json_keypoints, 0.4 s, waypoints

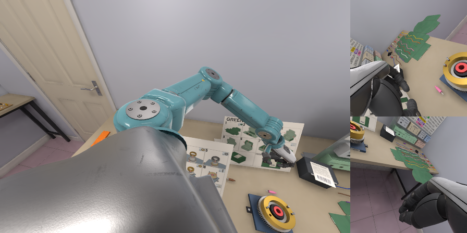R 331 -350 164, 4 6 -100, 98 18 5, 0, tips 16 43 124, 23 53 125, 6 50 125. L 535 214 209, 3 3 -100, -84 54 0, 9, tips 17 -30 107, 18 -64 108, 7 -44 74. Base. Head 75 41. Camera 50 82 715, 19 73 -66, 97 -25 0
{"right": {"points": [326.0, -357.4, 283.6, 320.9, -351.7, 163.4, 340.5, -348.1, 164.4], "thumb": [15.7, 43.1, 124.2], "index": [23.5, 52.7, 125.3], "middle": [5.7, 50.0, 124.9]}, "left": {"points": [531.6, 210.4, 328.8, 522.3, 222.4, 208.9, 547.0, 206.6, 209.0], "thumb": [17.4, -29.7, 106.7], "index": [17.8, -64.4, 107.9], "middle": [6.7, -43.5, 73.7]}, "base": [0.0, 0.0, 0.000], "head": [1.317, 0.720]}

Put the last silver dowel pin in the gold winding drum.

{"right": {"points": [325.9, -357.4, 283.7, 320.7, -351.7, 163.5, 340.4, -348.2, 164.5], "thumb": [14.9, 45.7, 123.5], "index": [23.8, 50.8, 124.3], "middle": [6.1, 49.1, 124.0]}, "left": {"points": [504.3, 271.3, 342.4, 498.0, 286.0, 222.5, 516.1, 262.5, 222.4], "thumb": [17.4, -29.6, 106.7], "index": [17.8, -65.0, 107.9], "middle": [6.7, -43.3, 73.0]}, "head": [1.315, 0.719]}
